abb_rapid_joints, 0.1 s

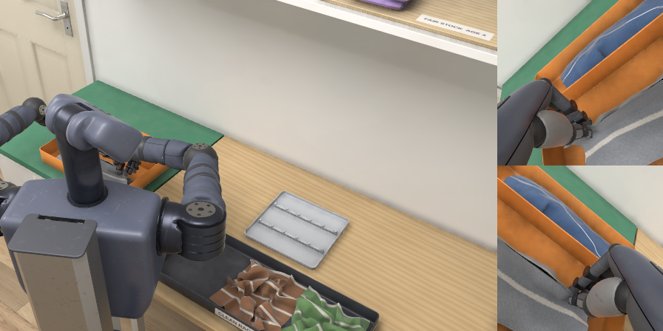R joints 78 -6 -94 70 41 -85 103, 593 121 48, 6 9 -99, 94 -34 3, 0, tips 15 39 125, 21 50 126, 3 49 125, -13 47 122, -28 49 109. L joints 70 46 -73 63 88 -49 -18, 693 313 48, 3 -2 -100, -87 49 -3, 0, tips 16 -40 126, 22 -53 126, 9 -51 127, -12 -47 121, -28 -49 109. Torso joints 622. Camera -744 -371 1183, 78 5 -62, 10 -99 5
T_ROB_R: MoveAbsJ [78.3,-6.0,-93.9,70.1,40.7,-84.5,102.9], vmax, fine, tool0;
T_ROB_R: g_MoveTo 0.0;
T_ROB_R: Set_thumb [15.2,39.3,125.4];
T_ROB_R: Set_index [21.1,50.2,125.6];
T_ROB_R: Set_middle [3.1,48.6,125.5];
T_ROB_R: Set_ring [-12.5,46.8,121.8];
T_ROB_R: Set_little [-27.9,48.8,108.9];
T_ROB_L: MoveAbsJ [70.5,45.6,-73.4,63.2,88.2,-48.6,-18.1], vmax, fine, tool0;
T_ROB_L: g_MoveTo 0.0;
T_ROB_L: Set_thumb [16.0,-40.1,126.2];
T_ROB_L: Set_index [21.8,-52.8,126.4];
T_ROB_L: Set_middle [8.6,-51.1,127.4];
T_ROB_L: Set_ring [-12.2,-47.4,121.4];
T_ROB_L: Set_little [-27.9,-49.3,109.2];
Set_torso [622.4];

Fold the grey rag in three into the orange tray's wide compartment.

T_ROB_R: MoveAbsJ [77.6,-5.7,-93.9,67.9,40.5,-82.4,101.4], vmax, fine, tool0;
T_ROB_R: Set_thumb [19.0,75.5,107.1];
T_ROB_R: Set_index [18.5,29.9,116.1];
T_ROB_R: Set_middle [4.8,39.1,120.3];
T_ROB_R: Set_ring [-12.5,46.7,121.8];
T_ROB_R: Set_little [-27.8,48.8,108.9];
T_ROB_L: MoveAbsJ [70.5,42.5,-73.3,58.8,88.4,-48.7,-19.9], vmax, fine, tool0;
T_ROB_L: Set_thumb [18.9,-80.0,107.1];
T_ROB_L: Set_index [19.0,-31.3,117.2];
T_ROB_L: Set_middle [4.8,-37.8,120.1];
T_ROB_L: Set_little [-27.8,-49.3,109.2];
